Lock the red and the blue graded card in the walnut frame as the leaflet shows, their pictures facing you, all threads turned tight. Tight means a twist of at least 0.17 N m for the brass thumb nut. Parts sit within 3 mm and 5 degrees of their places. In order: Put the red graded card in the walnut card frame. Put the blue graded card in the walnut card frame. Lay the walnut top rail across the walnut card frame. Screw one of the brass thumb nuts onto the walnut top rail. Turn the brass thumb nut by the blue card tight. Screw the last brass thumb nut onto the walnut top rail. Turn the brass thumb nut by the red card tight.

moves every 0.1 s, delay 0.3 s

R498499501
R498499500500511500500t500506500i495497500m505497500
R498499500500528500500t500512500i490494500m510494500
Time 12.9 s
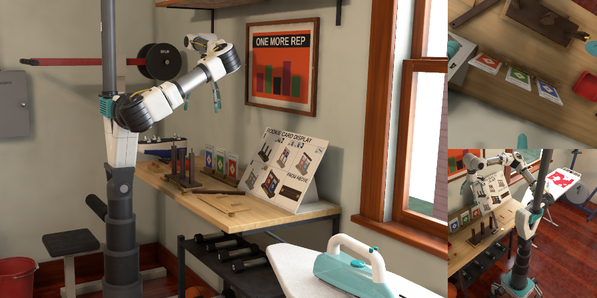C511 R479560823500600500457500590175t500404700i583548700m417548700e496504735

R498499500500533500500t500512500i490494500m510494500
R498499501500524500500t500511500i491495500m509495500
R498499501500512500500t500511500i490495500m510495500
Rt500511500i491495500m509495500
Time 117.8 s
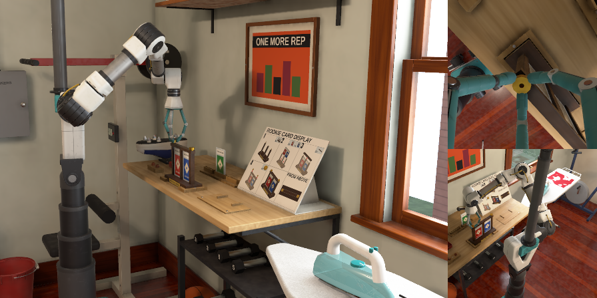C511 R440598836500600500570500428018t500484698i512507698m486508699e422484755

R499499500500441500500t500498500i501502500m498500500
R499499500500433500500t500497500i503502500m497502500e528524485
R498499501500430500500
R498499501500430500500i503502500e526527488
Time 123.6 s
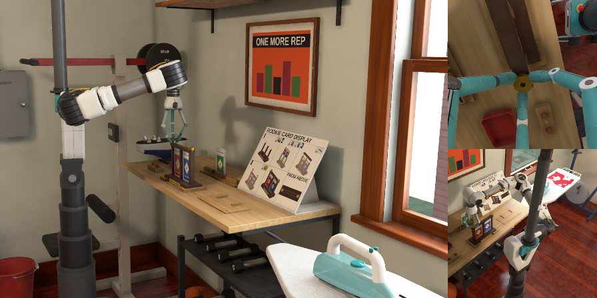C511 R440598836500600500409500541019t500485699i514508699m486508699e446518744

R498499501500571500500i486493495m512493496
R498499501500571500500t500509497i486494495m511493496e489478502
R498499501500571500500
R499499501500571500500e487477503
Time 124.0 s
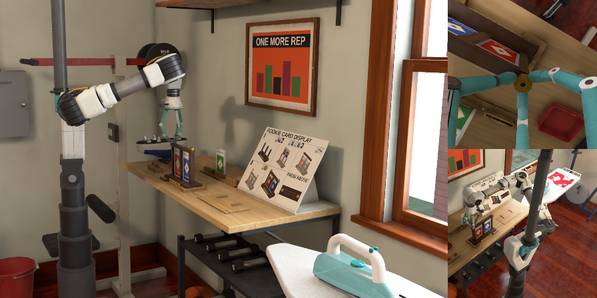C511 R440598836500600500464500593019t500485699i514507699m486508699e444512745

R499499501500571500500
R499499501500571499500
R499499501500571499500e484476506
R499499501500570499500
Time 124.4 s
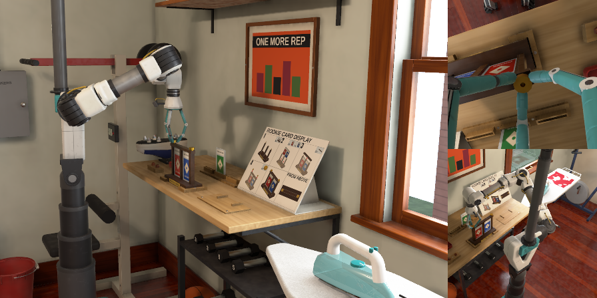C511 R440598835500600500541500591019t500485699i514508699m486508699e440505746

R499499501500570500500e480474509
R499499501500570500500
R499499501500571500500t500510497i486493495m513494496
R499499501500571499500e475475513
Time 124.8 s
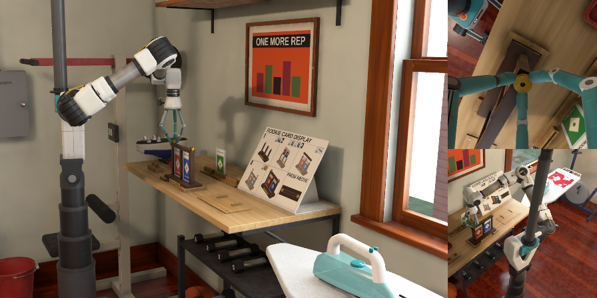C511 R440598836500600500593500536019t500485699i514508699m486508699e435497749

R499499501500571499500
R499499501500567499500t500507498i489495497m509495497e471476516
R499499501500548499500t500502499i496498499m503498499
R499499501500523500500t500499500i500501500m499500500
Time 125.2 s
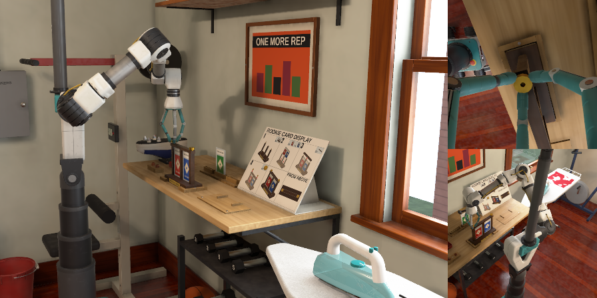C511 R440598836499600500591500460019t500485699i514508699m486508699e428489753

R499499500500489500500t500499500i501501500m499500500
R499499500500460500500t500498500i501501500m498501500e519514488
R499499500500441500500t500498500i502501500m498501500
R499499500500433500500t500495500i504502500m496503500e527525484
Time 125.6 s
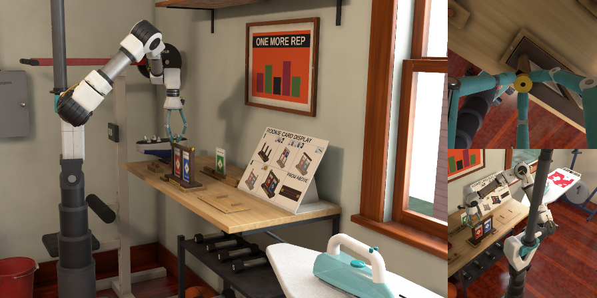C511 R440598836500600500554500416021t500484699i516508699m486509699e420483757

R499499501500430500500t500495500
R499499501500430500500i503502500e525527487
R498499501500429500500
R498499501500429500500t500499501m499500500e521526490
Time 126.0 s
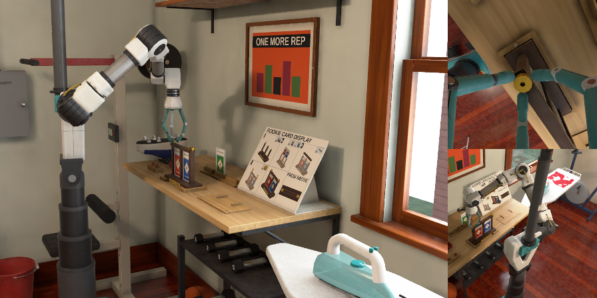C511 R440598836500600500589500454027t500481699i518510700m482510699e427488753

R498500501500429500500
R499499501500430500500e518526492
R499499501500430500500
R499499501500429500500e515524494
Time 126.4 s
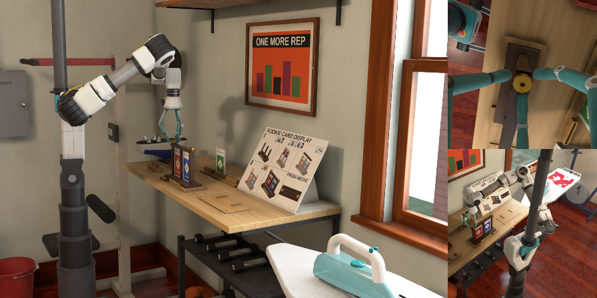C511 R440598836500600500595500530034t500477699i521512700m480512699e435497749

R499500501500429500500
R498499501500429500500e512522496
R498499501500429499500
R499499500500429499500e510521497
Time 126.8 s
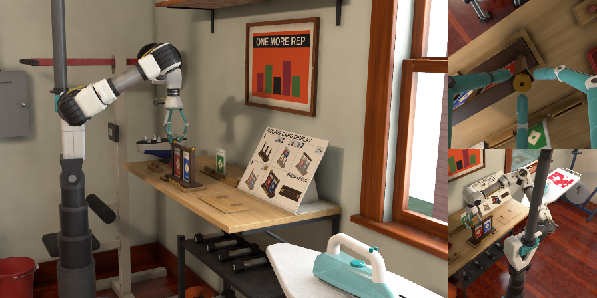C511 R440598836500600500547500588035t500476700i521512700m479512699e440505746

R498500500500429500500
R499499501499429500500e508519499
R498499501499429500500
R499499501500429499500
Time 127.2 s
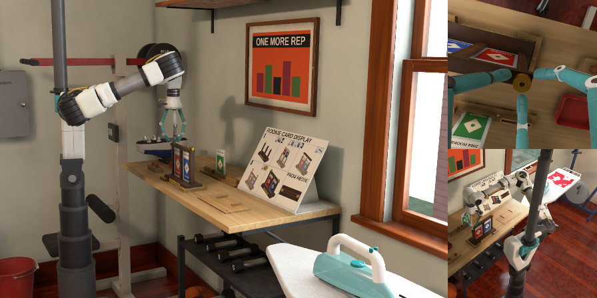C511 R440598836500600500470500595035t500476700i521512700m479512699e444512745

R498499501500429499500e507519498
R498500500500429500500
R498499501500430500500e505515499
R498499501500430500500
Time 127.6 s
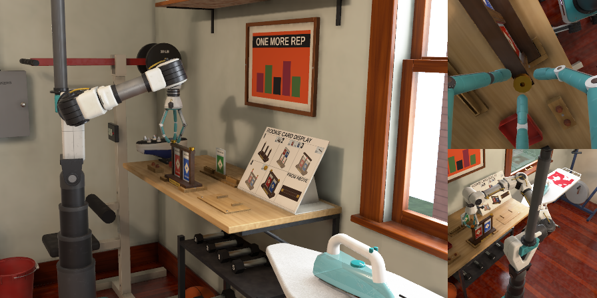C511 R440598836500600500411500546035t500476700i521512700m479512699e446518745

R499499501500429499500
R499499500500429499500e505517499
R499500501500429500500
R499499501500429500500e503513501
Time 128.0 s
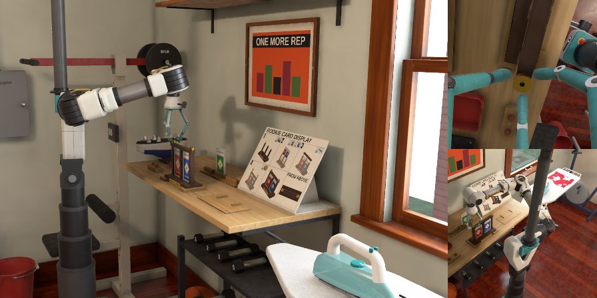C511 R440598836500600500404500471035t500476700i521512700m479512699e448524744

R498500501500429500500
R498499501500433499500
R498499500500451499500
R499499500500472500500
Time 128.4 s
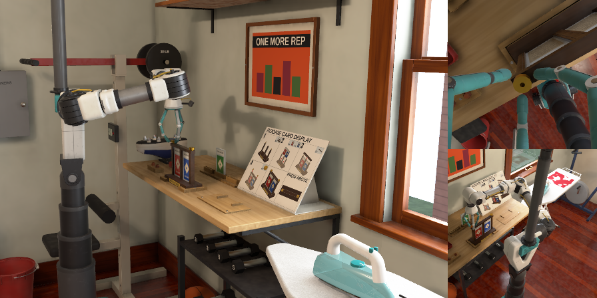C511 R440598836500600500453500412035t500476700i521512700m479512699e450529744

hold
R499499501
hold
hold
